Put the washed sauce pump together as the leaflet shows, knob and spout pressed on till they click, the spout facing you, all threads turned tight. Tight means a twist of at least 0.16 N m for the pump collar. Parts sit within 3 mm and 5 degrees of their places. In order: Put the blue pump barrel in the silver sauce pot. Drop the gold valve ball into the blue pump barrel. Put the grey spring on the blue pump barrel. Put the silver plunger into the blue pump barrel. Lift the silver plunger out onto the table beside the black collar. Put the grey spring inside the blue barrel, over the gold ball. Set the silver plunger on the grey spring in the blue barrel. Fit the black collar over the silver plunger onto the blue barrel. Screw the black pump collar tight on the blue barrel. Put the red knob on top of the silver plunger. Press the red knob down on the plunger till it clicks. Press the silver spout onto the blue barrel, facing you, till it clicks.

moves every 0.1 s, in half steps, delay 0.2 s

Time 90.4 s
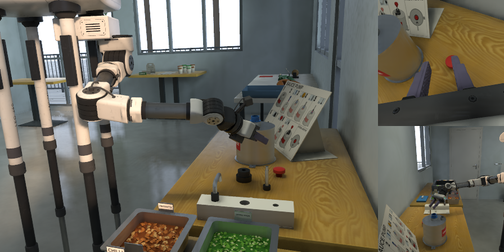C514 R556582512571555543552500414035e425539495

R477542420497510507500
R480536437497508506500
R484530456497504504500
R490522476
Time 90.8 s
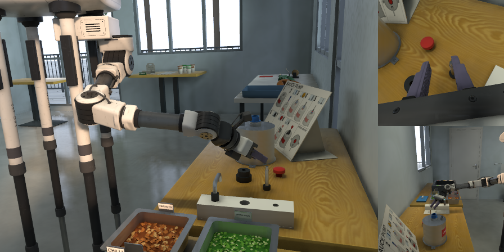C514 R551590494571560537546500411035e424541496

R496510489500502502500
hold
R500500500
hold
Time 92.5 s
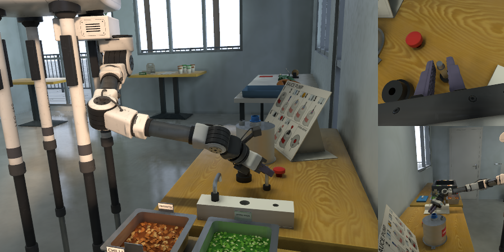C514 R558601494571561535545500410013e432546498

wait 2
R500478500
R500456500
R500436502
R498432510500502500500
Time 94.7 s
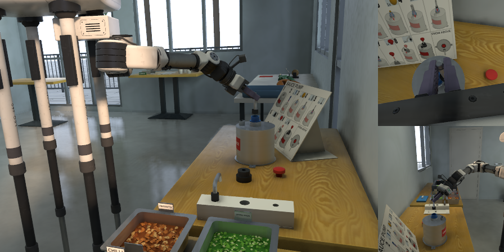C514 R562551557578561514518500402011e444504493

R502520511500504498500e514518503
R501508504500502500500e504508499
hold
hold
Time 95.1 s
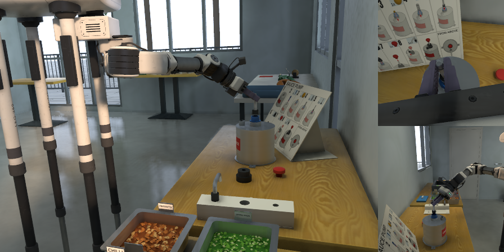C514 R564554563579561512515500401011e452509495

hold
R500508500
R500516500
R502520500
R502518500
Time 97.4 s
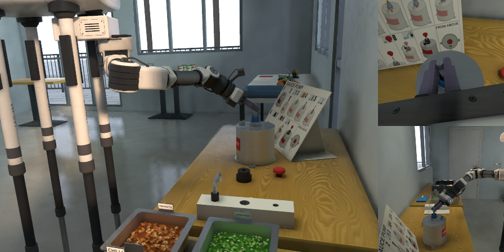C514 R564564564580559512515500401011e452519495

R500502500
hold
hold
R498496500
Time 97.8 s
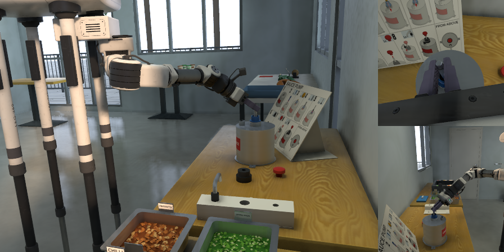C514 R564564564578561513515501401015e452517495

R490480498
R481464494
R467458483498498508500e469434494
R457470471497494518500
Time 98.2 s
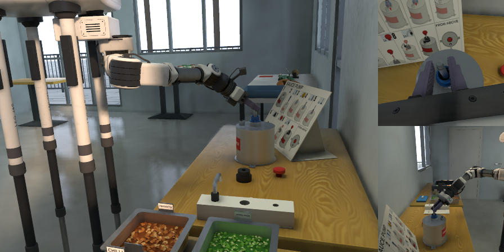C514 R563563564578562513515501401024e452516495

R453502450493490527500
R451536438492488533500
R455558428491488537500
R459564429491488537540
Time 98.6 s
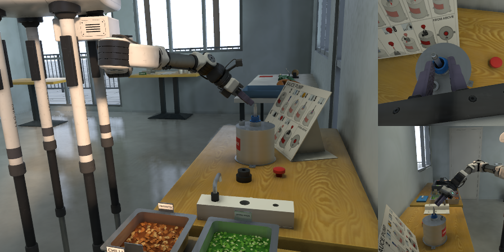C514 R555557558570570514519500402024e445501494

R465568428491488537540
R469568429489488537540
R476568426489488537540
R480568425487488536540
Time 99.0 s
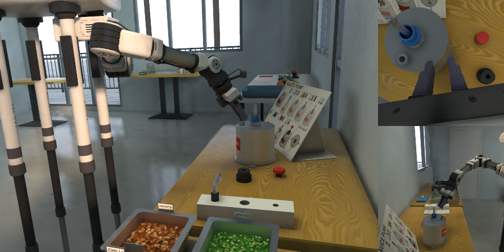C514 R546570543549586514527500404024e441492495

R484568426487488536531
R488568426485488534500
R493564429486488532500
R498560435486490530500
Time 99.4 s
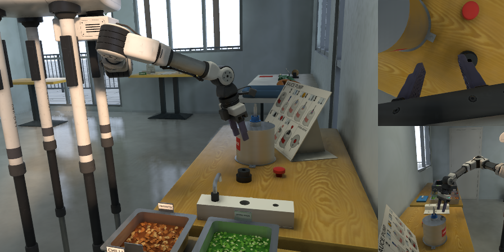C514 R542583528525596510535500406063e447495496

R502548447487492524500
R503536464491494517500
R501518482
hold
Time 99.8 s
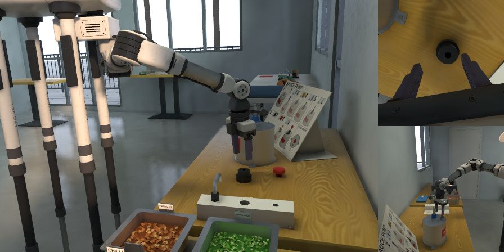C514 R541596515504600503542501409066e458500498

R500500500498500500500
R500498500
hold
R500508500
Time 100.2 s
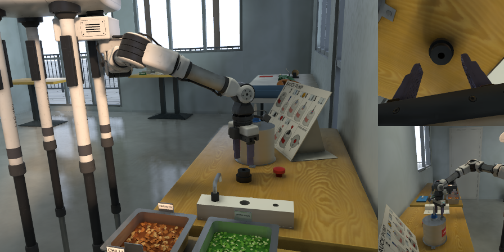C514 R541598513500600500543500410066e460501498

R500524500
R500538500
R500542500
R500538498
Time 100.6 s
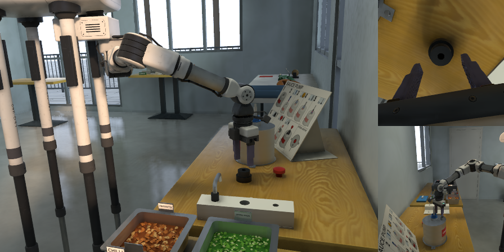C514 R541600513500600500543500410066e461502498

R500530500
R500520500500500500469
R500510500
R500504500
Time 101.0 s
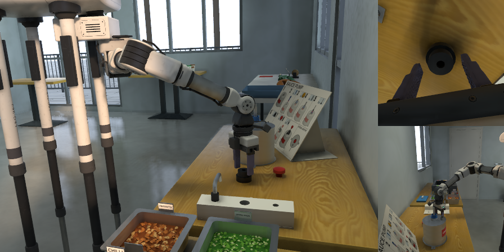C514 R541607513500600500543500410066e462506498

hold
hold
hold
hold
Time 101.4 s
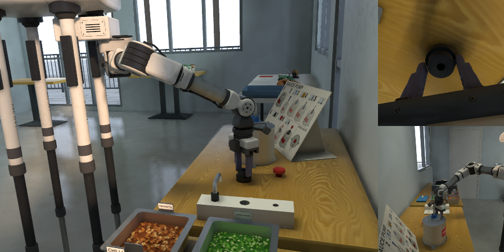C514 R541609513500600500543500410042e462507498

hold
R500476500500494500500
R501446504500486500500
R507416516500476500500
R512402531500468500500
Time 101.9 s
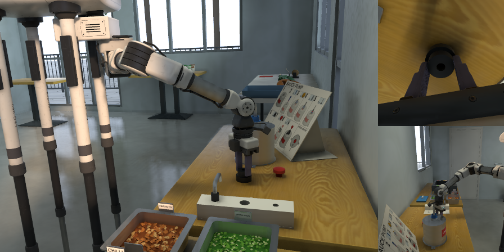C514 R541608513500600500545500410040e462506498

R518396544500462502500
R520398553500460502500
R523402561500460500500
R526406566500460500500
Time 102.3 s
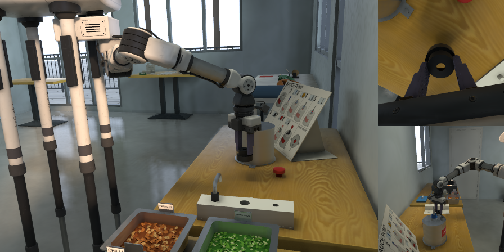C514 R543589518500600500562500422040e461496500

R527410570500460500500
R531414573500460500500
R530418577502460500500
R531420581500460502500e544502523
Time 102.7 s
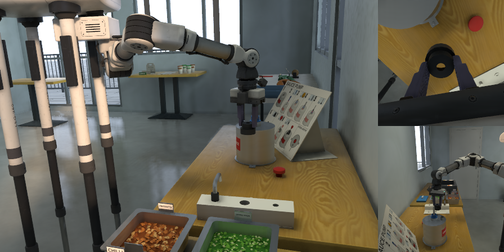C514 R549569531501600500582499442040e465487504

R533426584500462500500e550508526
R535434584500462500500
R533452582500466500500
R528472575500470500500
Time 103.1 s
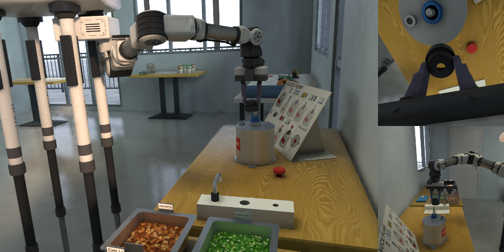C514 R555553547500600500594500467040e474485509

R518502552500476500500
R509522526500484500500
R503522507500492500500
hold
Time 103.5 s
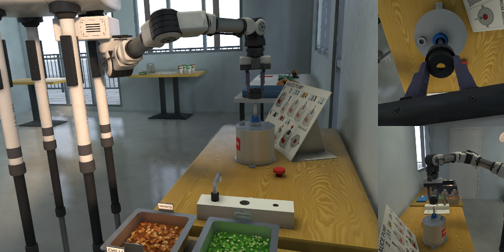C514 R561547562500600500599500488040e483484516

hold
hold
R500518500
R498536500
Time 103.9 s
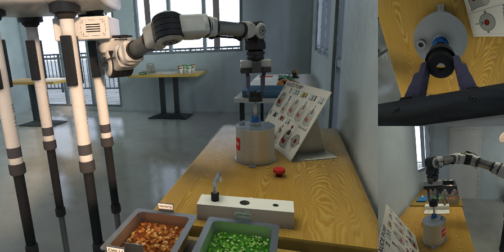C514 R561549563500600500600500492040e484486516

R498548500
R498546498
R500538498
R500530500
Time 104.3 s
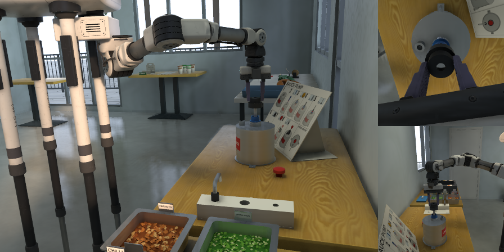C514 R561556563500600500600500492040e485488516

R500518500
hold
hold
hold
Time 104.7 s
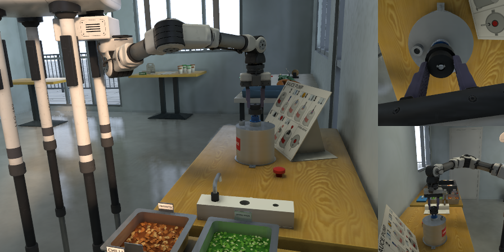C514 R561562563500600500600500492040e485491515

R500500500
R502504502
R502512502
R500520502
R500528498
R498534498
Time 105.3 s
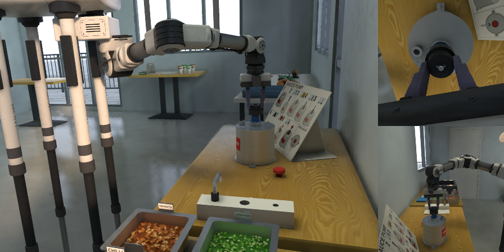C514 R561563563500600500600500492040e486492515

R500532498
R500526500
R500516500
hold
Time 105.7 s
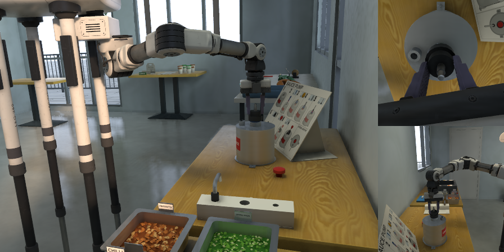C514 R561569563500600500600500492040e486495515

hold
R500506500500544500500
R500506500500590500500
R500506500500614500500
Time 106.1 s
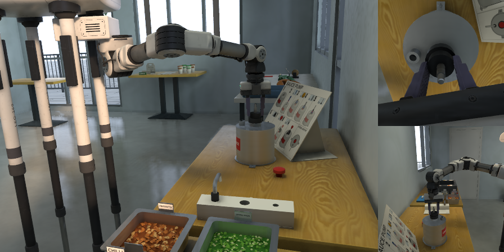C514 R561570563500600500600500492040e486496515

R500506500502616500500
R502506500502616500500
R502506498500616500500
R502506498502616500500
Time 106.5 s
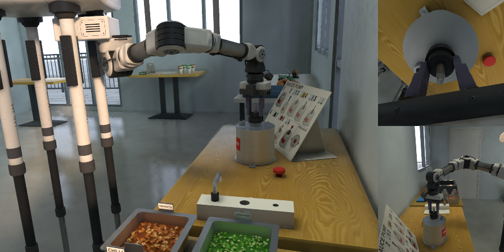C514 R561570563500600500572500431040e486493516

R502506498502616500500
R502506498502616500500
R502504498500616500500
R502504498500616500500
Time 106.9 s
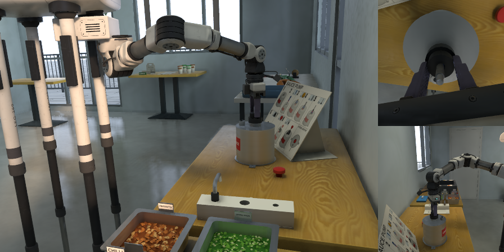C514 R561570563500600500500500400040e486489517

R502504498500618500500e500504498
R502504498502618500500
R500504498502616500500e500500500
R501504496500616500500e498502498
